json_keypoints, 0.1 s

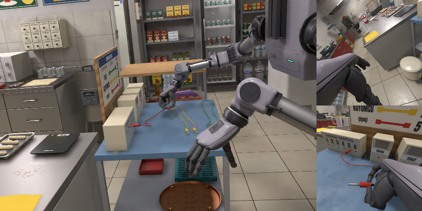R 435 -589 66, -1 47 -88, 98 -16 -9, 1, tips 15 34 108, 22 55 109, 5 45 63, -12 43 56, -28 40 51. L 412 289 186, 0 0 -100, -100 0 0, 96, tips 15 12 123, 26 -105 124, 5 -106 125, -16 -106 122, -40 -102 103. Base. Camera 585 1001 596, -6 -95 -30, -99 9 -9
{"right": {"points": [435.7, -645.8, 171.6, 424.4, -587.5, 66.8, 445.3, -590.8, 64.8], "thumb": [14.6, 33.7, 108.0], "index": [21.6, 55.2, 109.4], "middle": [5.0, 44.8, 62.8], "ring": [-11.8, 42.8, 56.0], "little": [-27.8, 40.3, 51.0]}, "left": {"points": [412.6, 289.6, 306.1, 354.5, 289.5, 186.2, 470.5, 289.4, 186.0], "thumb": [15.0, 12.0, 123.1], "index": [25.9, -105.4, 124.4], "middle": [5.0, -106.2, 125.3], "ring": [-16.1, -106.3, 121.7], "little": [-39.7, -102.0, 103.2]}, "base": [0.0, 0.0, 0.000]}

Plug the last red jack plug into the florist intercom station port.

{"right": {"points": [434.0, -648.2, 172.4, 432.4, -588.5, 67.8, 451.3, -594.8, 65.9], "thumb": [18.6, 50.7, 100.0], "index": [20.6, 40.2, 100.4], "middle": [5.0, 45.5, 62.0], "ring": [-11.8, 42.9, 55.6], "little": [-27.6, 40.4, 50.9]}, "left": {"points": [412.6, 289.4, 306.0, 354.4, 289.5, 186.1, 470.4, 289.4, 186.0]}}
